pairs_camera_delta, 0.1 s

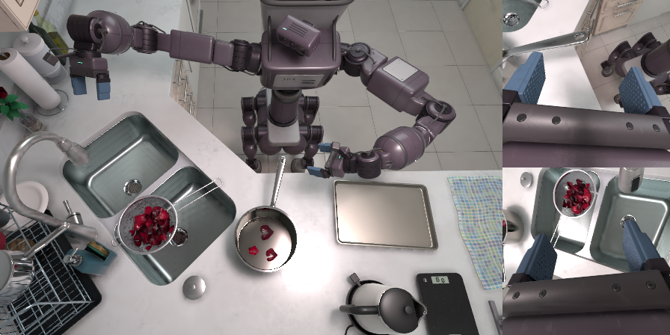R -480 -224 862, -11 92 39, -92 -24 30, 84. L 231 -29 999, -78 -13 61, 46 -78 43, 94. Camera 2044, 1 -41 -91

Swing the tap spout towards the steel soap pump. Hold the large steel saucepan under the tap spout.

R: position x=-53 y=+11 z=-22 rotation rx=-13.9 ry=+3.8 rz=+7.0 | L: position x=-14 y=+5 z=+8 rotation rx=+13.8 ry=-7.5 rz=-7.5
